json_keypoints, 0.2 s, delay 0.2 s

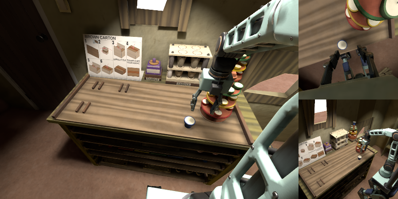R 409 -37 172, 3 -1 -100, -10 -99 1, 70. Base. Head 8 45. Camera 1 146 606, 70 10 -71, 14 -99 0
{"arm": {"points": [405.3, -35.7, 291.5, 413.7, 7.8, 171.1, 404.3, -82.2, 171.9]}, "base": [0.0, 0.0, 0.000], "head": [0.136, 0.786]}

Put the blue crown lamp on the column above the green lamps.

{"arm": {"points": [417.2, -8.1, 231.9, 422.4, 36.3, 111.7, 412.3, -53.6, 112.1]}, "head": [0.137, 0.788]}
